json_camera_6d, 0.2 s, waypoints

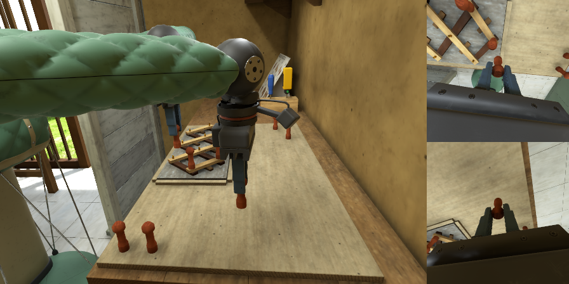R 52 76 480, 7 92 37, -23 38 -89, 23. L -101 -35 675, 7 93 37, -23 38 -90, 23. Camera 387, -7 -92 -37
{"right": {"position": [0.052, 0.076, 0.480], "rotation": [0.970, 0.021, -0.244, -0.233, 0.381, -0.895], "gripper": 0.023}, "left": {"position": [-0.101, -0.035, 0.675], "rotation": [0.970, 0.021, -0.244, -0.233, 0.379, -0.895], "gripper": 0.023}}

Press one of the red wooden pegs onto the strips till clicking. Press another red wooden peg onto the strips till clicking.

{"right": {"position": [0.036, 0.049, 0.529], "rotation": [0.970, 0.024, -0.243, -0.233, 0.381, -0.895], "gripper": 0.000}, "left": {"position": [-0.101, -0.059, 0.724], "rotation": [0.970, 0.026, -0.243, -0.234, 0.382, -0.894], "gripper": 0.000}}
